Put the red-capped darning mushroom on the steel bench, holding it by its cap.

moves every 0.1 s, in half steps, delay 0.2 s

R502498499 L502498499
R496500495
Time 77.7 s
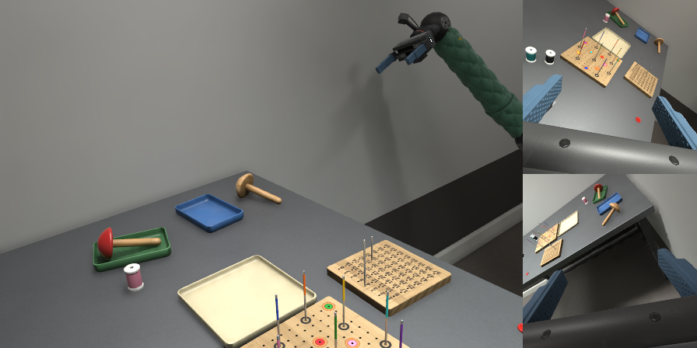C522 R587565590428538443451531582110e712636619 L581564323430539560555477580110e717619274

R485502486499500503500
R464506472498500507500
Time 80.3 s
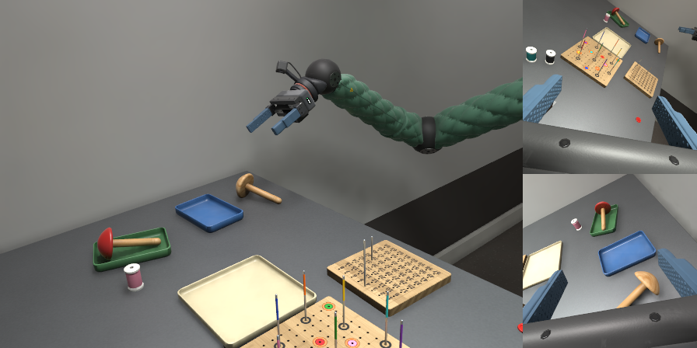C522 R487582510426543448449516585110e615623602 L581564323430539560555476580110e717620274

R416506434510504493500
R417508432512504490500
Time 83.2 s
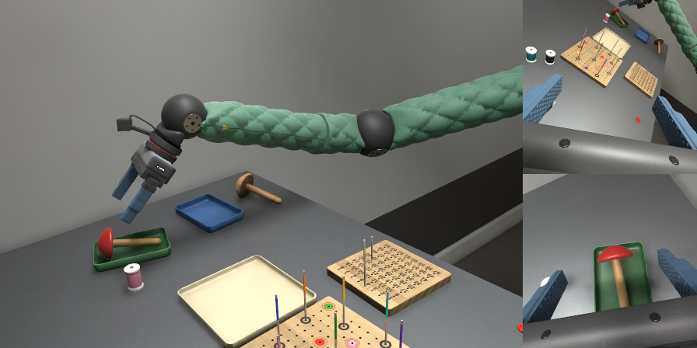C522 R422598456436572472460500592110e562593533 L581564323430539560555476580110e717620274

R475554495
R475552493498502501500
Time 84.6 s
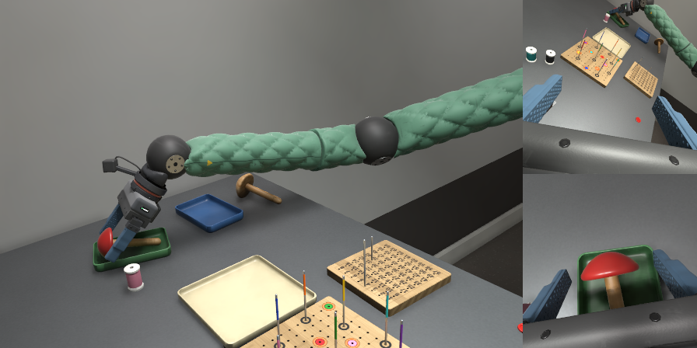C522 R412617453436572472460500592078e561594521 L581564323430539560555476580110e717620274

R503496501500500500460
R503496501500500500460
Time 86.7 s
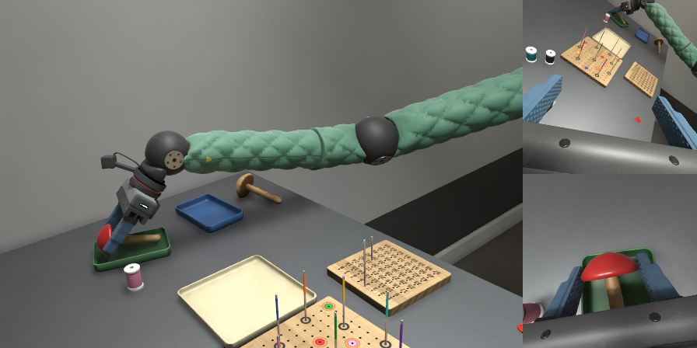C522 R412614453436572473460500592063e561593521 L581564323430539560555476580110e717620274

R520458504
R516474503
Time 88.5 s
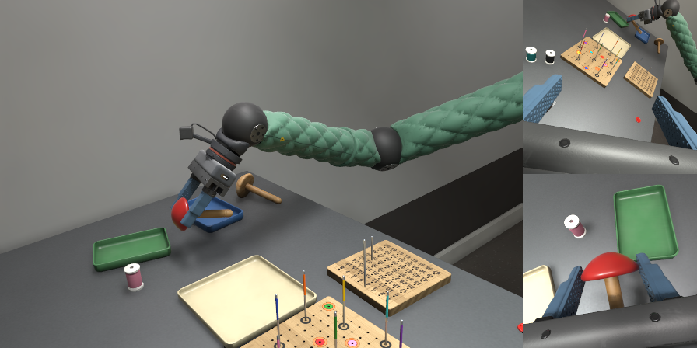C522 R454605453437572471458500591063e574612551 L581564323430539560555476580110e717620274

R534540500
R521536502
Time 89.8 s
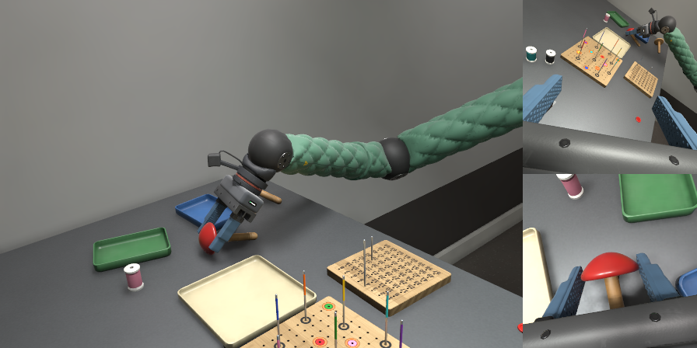C522 R462618453437572470458500591063e580620555 L581564323430539560555476580110e717620274

R501496502500500500535
hold
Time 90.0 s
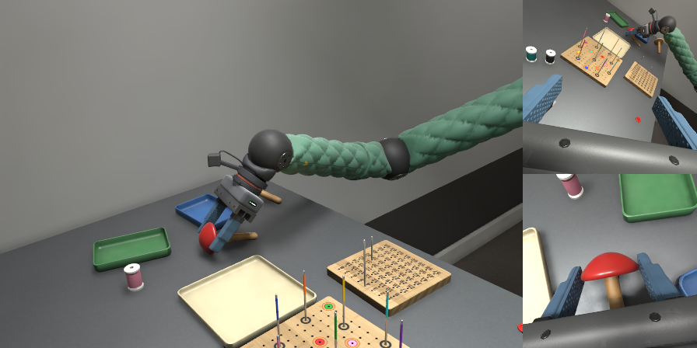C522 R463618453437572470458500591086e580620555 L581564323430539560555476580110e717620274

hold
hold
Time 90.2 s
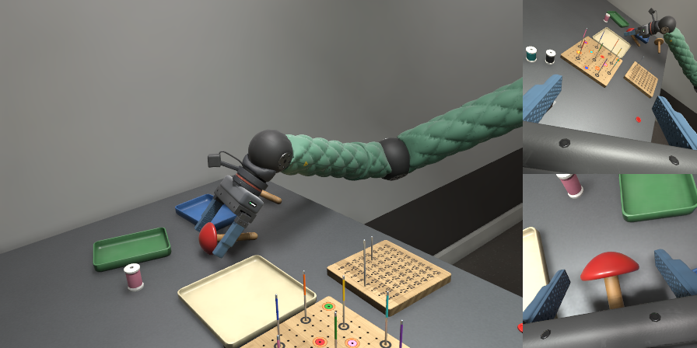C522 R462618453437572470458500591103e580620555 L581564323430539560555476580110e717620274

hold
R503496501
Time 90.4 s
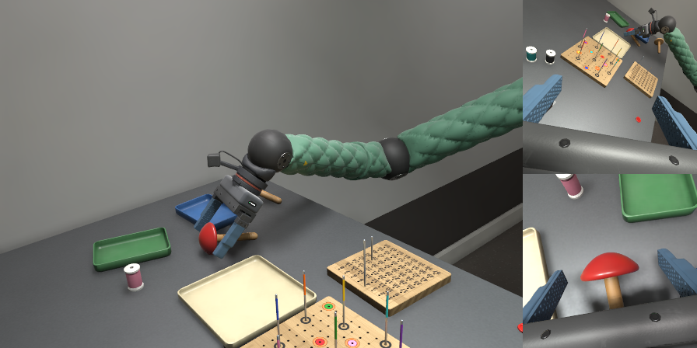C522 R462618453437572470458500591110e580620555 L581564323430539560555476580110e717620274

R508486504
R515474508
R525450513
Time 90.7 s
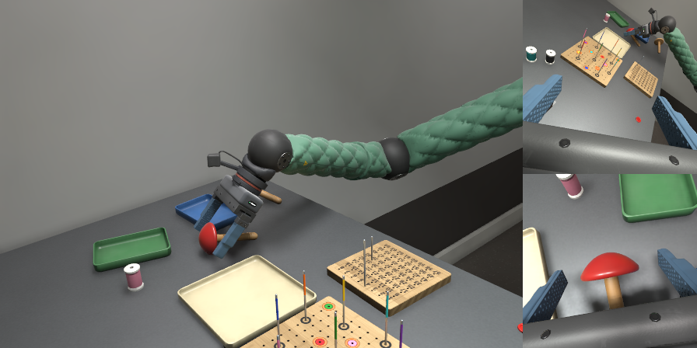C522 R463618453437572470458500591110e580620555 L581564323430539560555476580110e717620274

R537430518
R544416520
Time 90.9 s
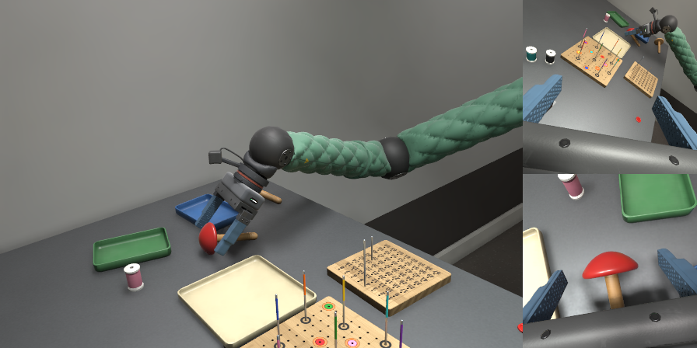C522 R464616454437572470458500591110e580620556 L581564323430539560555476580110e717620274

R544416520
R538424519
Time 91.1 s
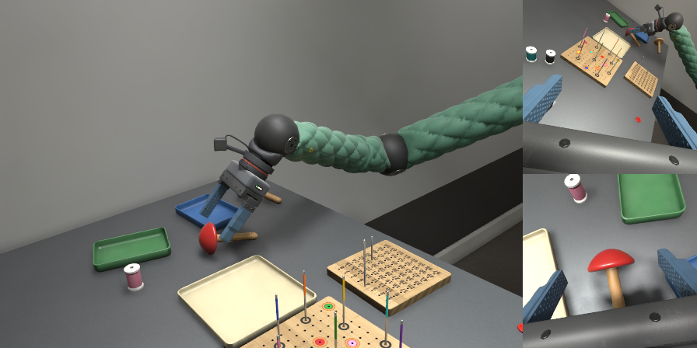C522 R467609455437571470458500591110e580617559 L581564323430539560555476580110e717620274

R533438517e494484506
R523458512
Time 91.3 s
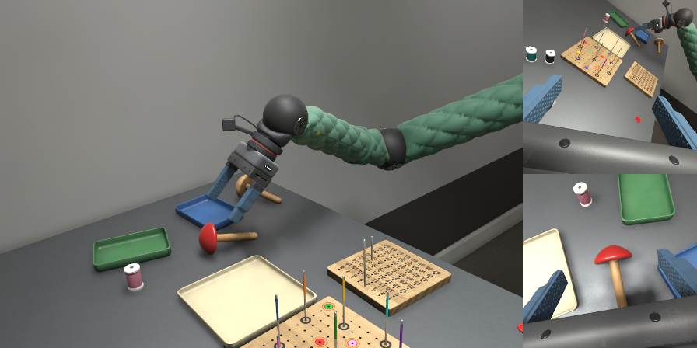C522 R473598458437571470458500591110e579613562 L581564323430539560555476580110e717620274

R515472508
hold
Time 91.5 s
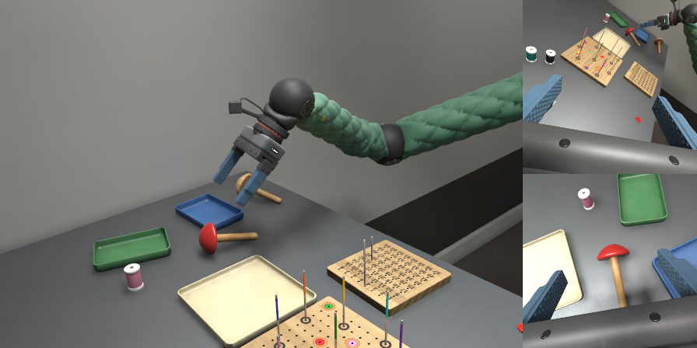C522 R476592459437572470458500591110e579612563 L581564323430539560555476580110e717620274

hold
hold
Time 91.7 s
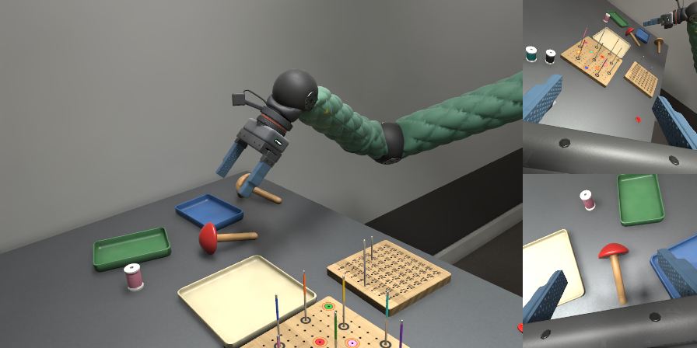C522 R477590460437572470458500591110e579611564 L581564323430539560555476580110e717620274

hold
hold
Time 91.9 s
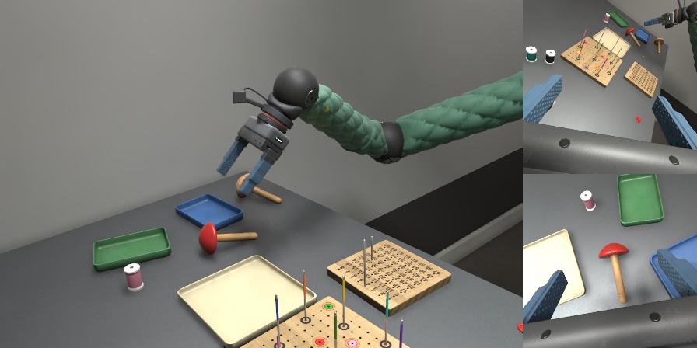C522 R477590460437572470458500591110e579611564 L581564323430539560555476580110e717620274

hold
hold
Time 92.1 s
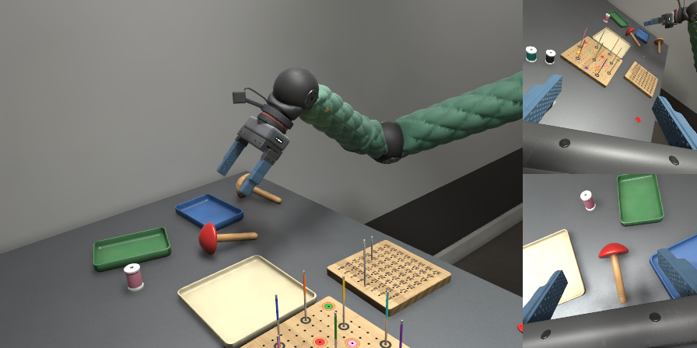C522 R477590460437572470458500591110e579611564 L581564323430539560555476580110e717620274

hold
hold
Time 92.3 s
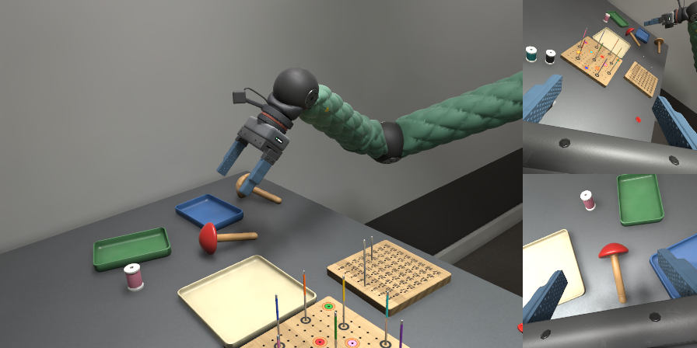C522 R477590460437572470458500591110e579611564 L581564323430539560555476580110e717620274

hold
hold
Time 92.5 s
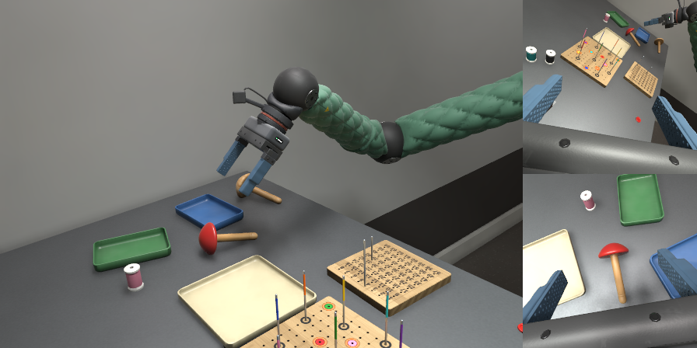C522 R477590460437572470458500591110e579611564 L581564323430539560555476580110e717620274

done
